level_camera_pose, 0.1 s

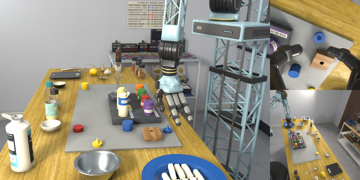R 148 464 1103, 0 100 1, 46 1 -89, 54, tips 0 -39 162, 30 123 158, 0 37 164, -30 124 158. Base. Camera 1455, 1 31 95, 100 -2 0
R537616526500600501546501411054t500500500i500500500m500500500r500500500 B500500500

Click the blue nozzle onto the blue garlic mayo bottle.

R538624522500600500543500410054i500501499r500501499
